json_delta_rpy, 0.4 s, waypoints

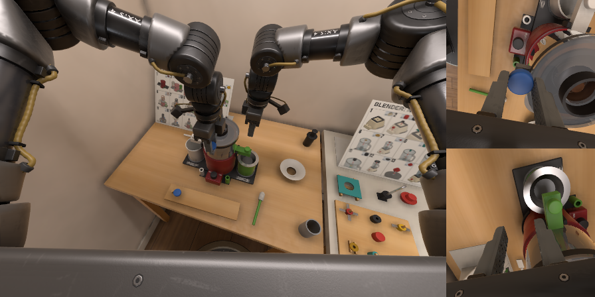R 550 -100 222, 0 0 -100, -96 29 0, 35. L 453 46 252, 0 -2 -100, 95 -30 0, 30. Base. Head 1 53. Camera 124 1 669, 60 1 -80, 2 -100 0

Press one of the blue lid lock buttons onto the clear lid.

{"right": {"position": {"x": -0.1, "y": 0.1, "z": 0.1}}, "left": {"position": {"x": 0.2, "y": 0.0, "z": -10.6}, "grip": 0.16}}
